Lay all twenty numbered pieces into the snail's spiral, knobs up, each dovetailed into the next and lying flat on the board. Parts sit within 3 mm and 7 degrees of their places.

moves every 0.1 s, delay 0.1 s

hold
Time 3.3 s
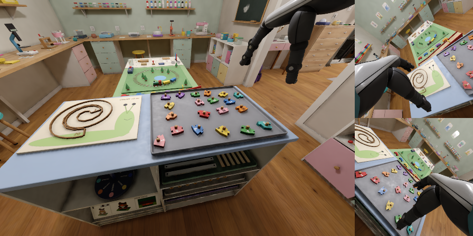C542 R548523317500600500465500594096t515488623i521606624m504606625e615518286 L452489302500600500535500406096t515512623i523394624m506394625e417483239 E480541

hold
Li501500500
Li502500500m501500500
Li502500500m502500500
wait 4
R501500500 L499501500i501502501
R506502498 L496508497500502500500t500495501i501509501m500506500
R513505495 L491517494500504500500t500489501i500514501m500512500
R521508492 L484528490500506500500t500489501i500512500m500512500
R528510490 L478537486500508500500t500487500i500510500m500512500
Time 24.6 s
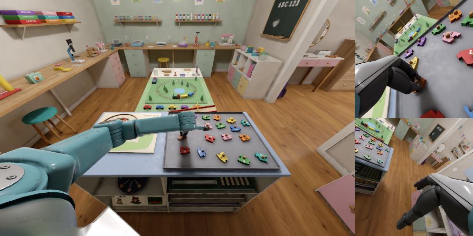C541 R629545214500600500549500587096t515488623i521606624m504606625e592528134 L508624357500600500518500402004t515464624i524445625m506446625e439580320 E529541

L493478503500501500500e492488506
L482474507499503499500
L467478512498506499500
L453487516497509499500
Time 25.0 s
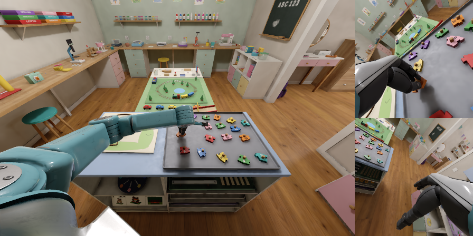C541 R629545214500600500549500587096t515488623i521606624m504606625e592528134 L503616359501600499515499401003t515464625i524445626m507446626e431574322 E529541

L444495519497511499500
L440499520498511499500
L440500521498511499500e444473481
L440500521498512499500
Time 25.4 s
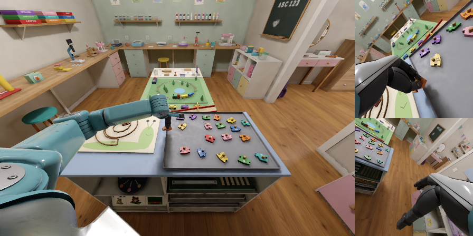C541 R629544214500600500549500587096t515488623i521606624m504606625e592528134 L483614365502600496501496400003t515463625i524445626m507446626e413569317 E529541

L439499520497512499500
L439500520497511499500
L440499521498511499500
L440500521498511499500
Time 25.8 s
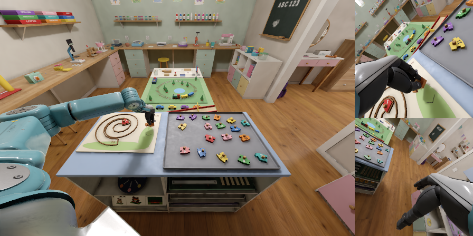C541 R629545214500600500549500587096t515488623i521606624m504606625e592528134 L458614374502600492485492402003t515463625i524445626m507446626e395557309 E529541

L440499521498511500500
L440500521498512500500
L441500520498512500500
L443501519498511500500
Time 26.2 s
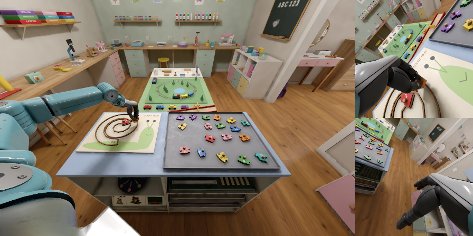C541 R629545214500600500549500587096t515488623i521606624m504606625e592528134 L433614382501599488469489406003t515463625i524445626m507446626e388551303 E529541

L450502517498510501500
L459505514498508501500
L471508510498506501500
L483512506498504501500
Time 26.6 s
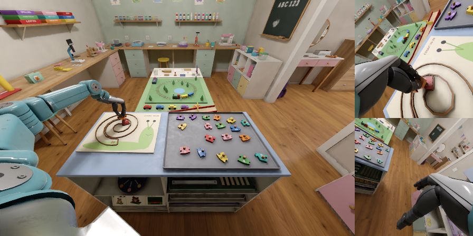C541 R629545214500600500549500587096t515488623i521606624m504606625e592528134 L412614389499599485456486411003t515463625i524445626m507446626e391554306 E529541

L493511503498502501500
L498506501
hold
hold
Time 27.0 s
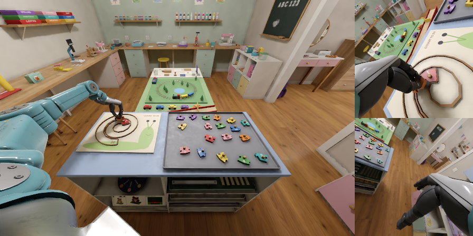C541 R629545214500600500549500587096t515488623i521606624m504606625e592528134 L407618391498598483453484413003t515464625i524445626m507446626e395557309 E529541

L499502499500499500500
L498504499500498500500
L499505499
L500504500
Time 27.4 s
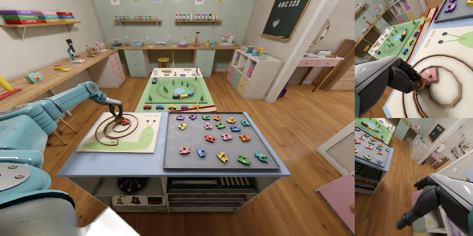C541 R629545214500600500549500587096t515488623i521606624m504606625e592528134 L407619391498598483454484412003t515464625i524445626m507446626e395557309 E529541

L502503500500501500500
L503502500
L502501499500502500500
L499500498
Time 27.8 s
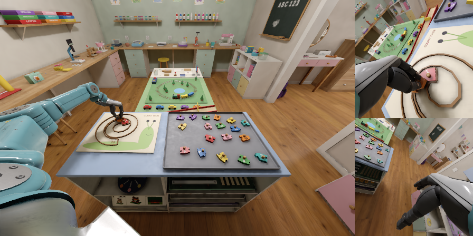C541 R629545214500600500549500587096t515488623i521606624m504606625e592528134 L407620391498598483454484413003t515464625i524445626m507446626e395558309 E529541

L499500498
L499500497
L500501498
L500502499500501499500
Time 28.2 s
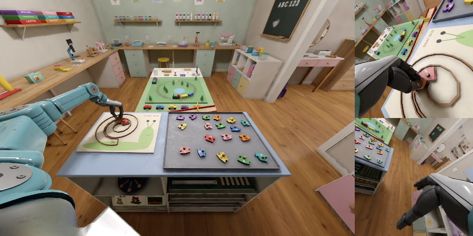C541 R629545214500600500549500587096t515488623i521606624m504606625e592528134 L407620390498598483453484413003t515464625i524445626m507446626e394557308 E529541

L499503499503501496500
L498503499505500494500
L498502500506500496500
L499501501505501499500
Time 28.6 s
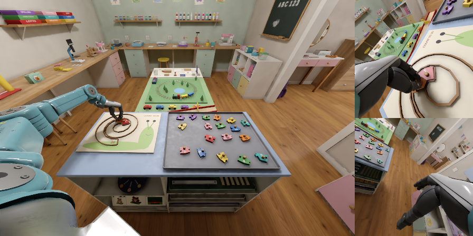C541 R629545214500600500549500587096t515488623i521606624m504606625e592528134 L407622389503599487451491413003t515464625i524445626m507446626e392557306 E529541

L500501501504501501500
L500501500504501501500
L500502499506500502500
L500503498507500502500
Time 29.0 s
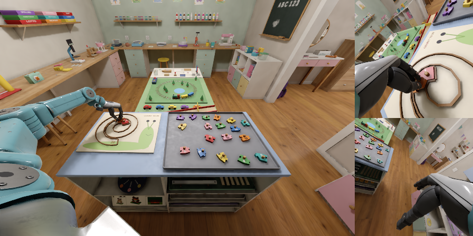C541 R629545214500600500549500587096t515488623i521606624m504606625e592528134 L407622390502600494450496413003t516464625i524445626m507446626e389556304 E529541

L500504498505500501500
L500505498
L500504499
hold
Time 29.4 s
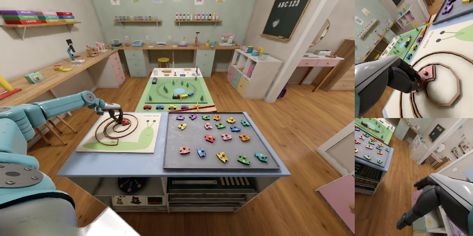C541 R629545214500600500549500587096t515488623i521606624m504606625e592528134 L407623389501600500450500413003t516464625i524445626m507447626e387554302 E529541

hold
L500501500t500496499i499503499m500501499
L500500500t500501500i500501500m500501500
Li500499500m500499500
L500499500t500502500i500498500m500498500
L500498500t500502500i500497500m500497500
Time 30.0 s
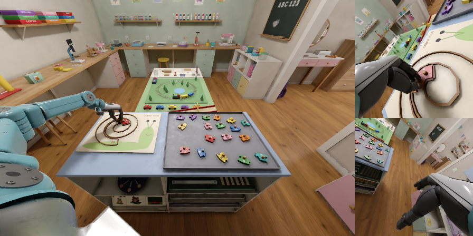C541 R629545214500600500549500587096t515488623i521606624m504606625e592528134 L407623389501600499450500413005t515465625i525444626m507446626e387554302 E529541

L500496500t500503500i500497500m500497500
L501491500t500507500i499492500m500490500
L503486499500499500500i499492499
L512483493500496500500t500504499
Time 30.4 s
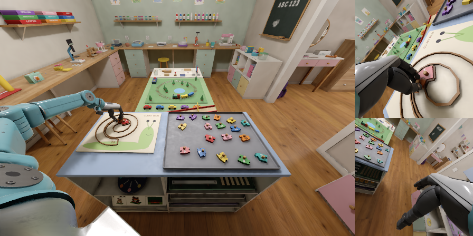C541 R629545214500600500549500587096t515488623i521606624m504606625e592528134 L407622389501600499450500413013t515469625i524440626m507441626e387553301 E529541

L525483486500493500500
L538489479500490500500
L547496474500488500500
L553500470500487500500
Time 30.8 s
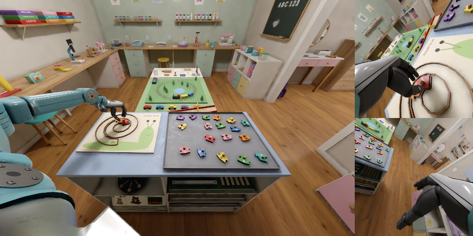C541 R629545214500600500549500587096t515488623i521606624m504606625e592528134 L419615383500600500460500408023t515473624i524434625m507435626e383543297 E529541

L557500469500486500500
L557500469500485499500
L557500470500484499500
L557499470500484499500e517532517
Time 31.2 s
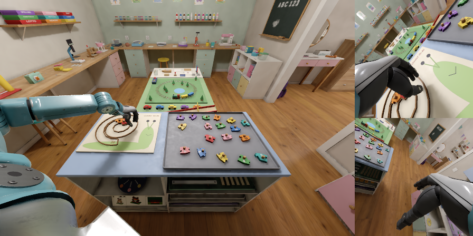C541 R629545214500600500549500587096t515488623i521606624m504606625e592528134 L442616369500600500480500402023t515473624i524434625m507435626e385548299 E529541

L557499469500485500500e525537522
L557499469500485500500
L557501469500485500500
L556501469500485500500
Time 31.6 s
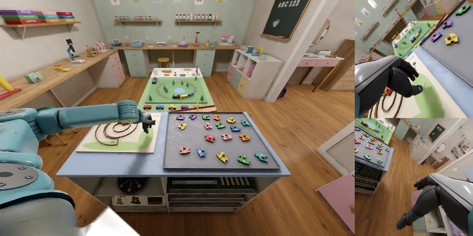C541 R629544214500600500549500587096t515488623i521606624m504606625e592528134 L463615358501600500499500400023t515473624i524434625m507435626e393560306 E529541

L555501469499485501500
L548500473499487501500e560532516
L539500478500490501500e551521511
L534500481500491500500e544507512
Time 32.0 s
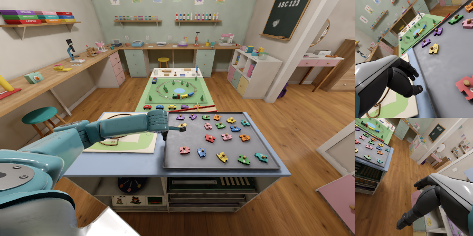C541 R629545214500600500549500587096t515488623i521606624m504606625e592528134 L487615345501600500521500402023t515473624i524434625m507435626e422580316 E529541

L536501480499491500500e544480523
L540501479499490500500e549459530
L540500478500489500500e555455526
L545500475500487500500e565461515
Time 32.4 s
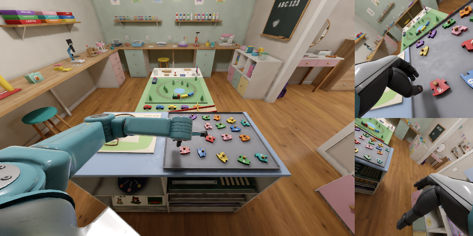C541 R629545214500600500549500587096t515488623i521606624m504606625e592528134 L501615338501600500532500405023t515473624i524434625m507435626e436572323 E529541

L551499472499486500500e573468503
L554499470499486500500e574476493
L553500470499486500500e569484484
L546500474500488500500e558490480
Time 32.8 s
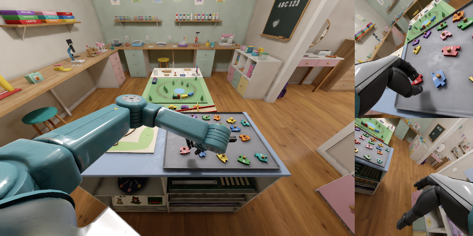C541 R629545214500600500549500587096t515488623i521606624m504606625e592528134 L523615325500600500552500415023t515473624i524434625m507435626e472557324 E529541

L539499478500490500500e547494478
L529501484500493499500e533494482
L520502489500495499500e523492487
L510503495e512494493
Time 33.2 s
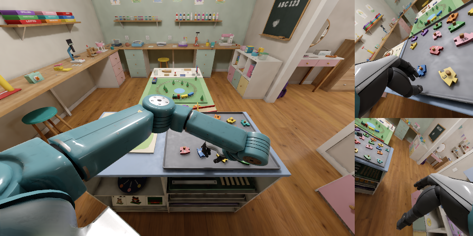C541 R629545214500600500549500587096t515488623i521606624m504606625e592528134 L538616317500600500563500423023t515473624i524434625m507435626e488554316 E529541

L504501498
hold
hold
hold
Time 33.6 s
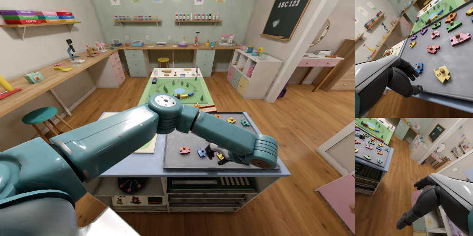C541 R629545214500600500549500587096t515488623i521606624m504606625e592528134 L540616316500600500564500423023t515473624i524434625m507435626e489554316 E529541

B503499500
B513495500
B526489500
B536485500
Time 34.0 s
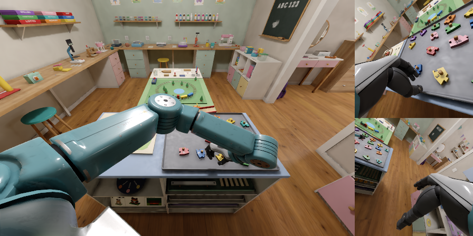C541 R630544214500600500549500587096t515488623i521606624m504606625e592528134 L541616316501600501564500423023t515473624i524434625m507435626e489554315 E529541

B538484500
B529488500
B514494500
hold
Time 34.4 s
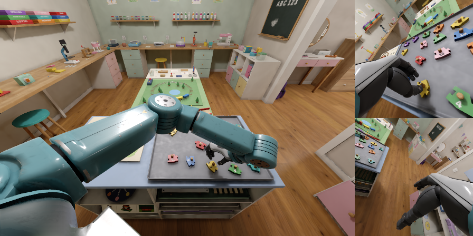C541 R629545214499600500549501587096t515488623i521606624m504606625e591528133 L540616316500600500564500423023t515473624i524434625m507435626e487554314 E529541

hold
hold
hold
hold
